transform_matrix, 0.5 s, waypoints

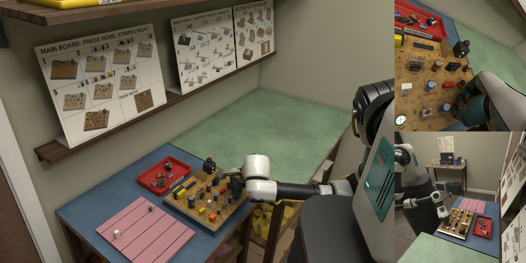R 286 -394 16, 0 0 -100, 35 -94 0, 4, tips 15 32 124, 16 59 126, 6 44 74, -10 40 66, -22 39 60. Base. Camera 303 387 735, 13 -85 -52, -99 -16 1
matrix: 0.938 0.347 0.004 0.286 0.347 -0.938 -0.001 -0.394 0.004 0.002 -1.000 0.016; gripper: 0.004; thumb: 0.015 0.032 0.124; index: 0.016 0.059 0.126; middle: 0.006 0.044 0.074; ring: -0.010 0.040 0.066; little: -0.022 0.039 0.060
base: 0.000 0.000 0.000

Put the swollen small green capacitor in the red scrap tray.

matrix: 0.938 0.347 0.004 0.286 0.347 -0.938 -0.001 -0.394 0.004 0.003 -1.000 0.022; gripper: 0.000; thumb: 0.016 0.043 0.121; index: 0.018 0.045 0.121; middle: 0.006 0.044 0.071; ring: -0.010 0.040 0.063; little: -0.021 0.039 0.057
